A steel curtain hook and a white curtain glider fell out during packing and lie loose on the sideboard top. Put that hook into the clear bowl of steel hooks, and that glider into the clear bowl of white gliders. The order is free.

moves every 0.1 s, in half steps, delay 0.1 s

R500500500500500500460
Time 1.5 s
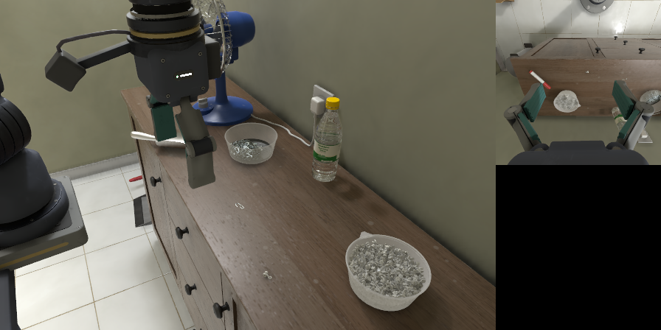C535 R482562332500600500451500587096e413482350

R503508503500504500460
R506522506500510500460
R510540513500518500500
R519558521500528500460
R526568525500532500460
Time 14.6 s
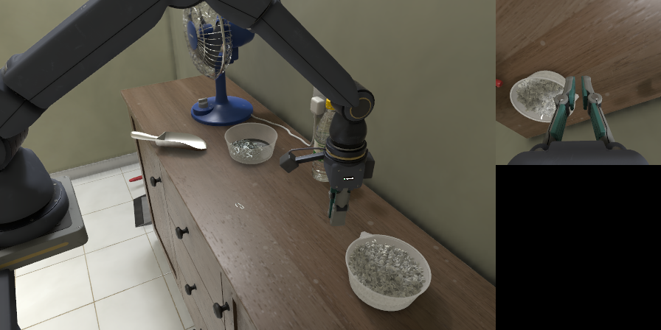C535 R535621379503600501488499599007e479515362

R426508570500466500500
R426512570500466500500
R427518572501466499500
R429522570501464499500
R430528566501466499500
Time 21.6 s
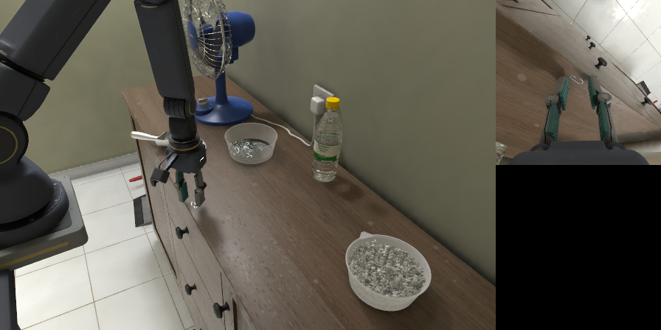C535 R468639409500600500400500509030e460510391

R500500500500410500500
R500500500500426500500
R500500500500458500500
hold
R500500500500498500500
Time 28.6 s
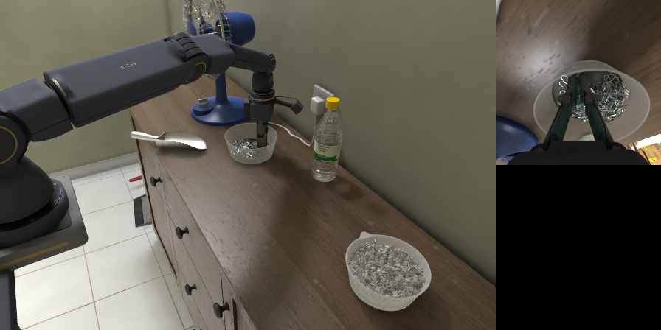C535 R510639467500600500479500402011e472559407

hold
hold
hold
hold
hold
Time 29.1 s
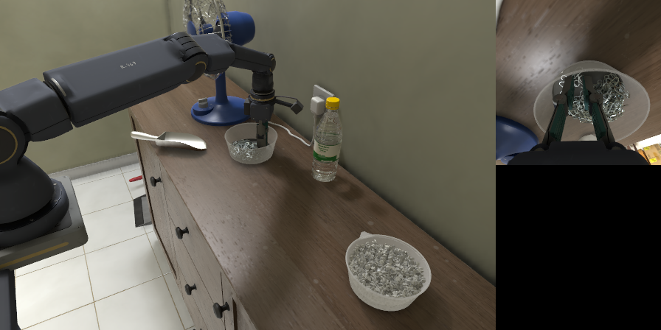C535 R510639467500600500479500402013e472559407

hold
hold
hold
R499488499
R497472497
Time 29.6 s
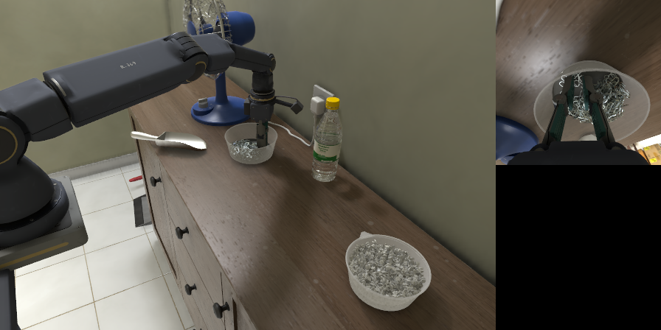C535 R510638467500600500479500402013e472558407

R494452494
R490438487500500500540
R478432473500500500540
R467436459499500501540
R463450452499500501540
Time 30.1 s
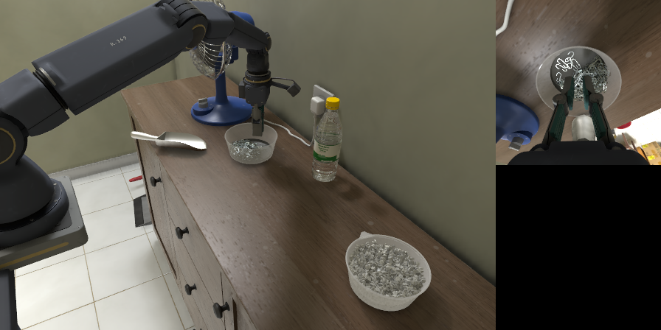C535 R504621460501600500478500402013e473537400

R463466452500500500540
R473476465500500500540
R484480482499500501540
R494488492499500501540
R497496497499500501533
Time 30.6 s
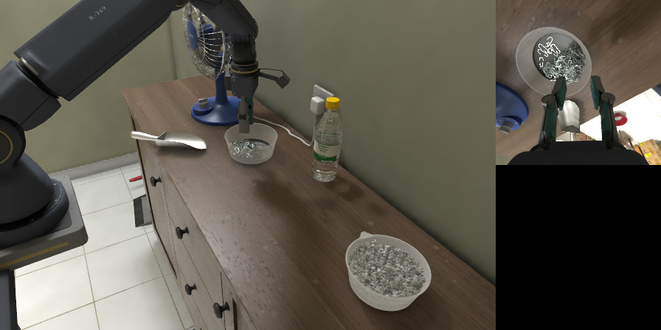C535 R499615453501600500479500402050e472524393

hold
hold
hold
hold
hold
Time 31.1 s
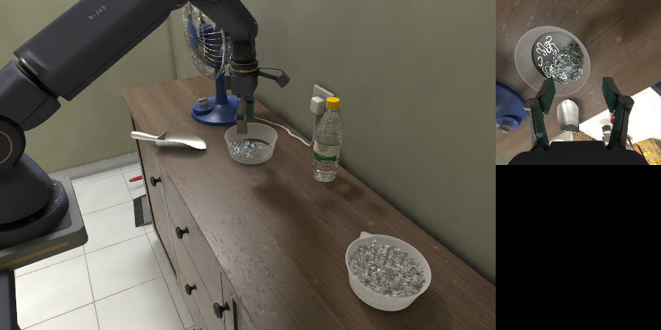C535 R499615454500600500479500402070e472524393

hold
hold
hold
hold
hold
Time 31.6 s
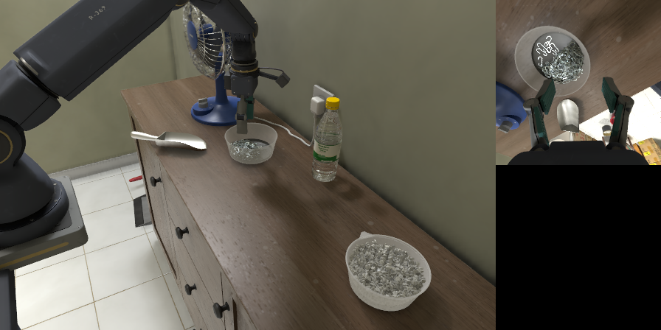C535 R499615454500600500479500402070e472524393

hold
hold
hold
hold
hold
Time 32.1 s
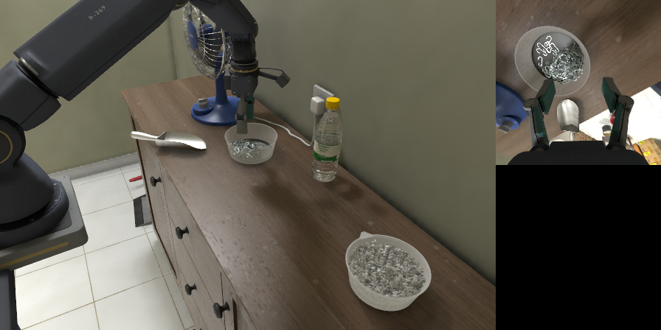C535 R499615454500600500479500402070e472524393

done
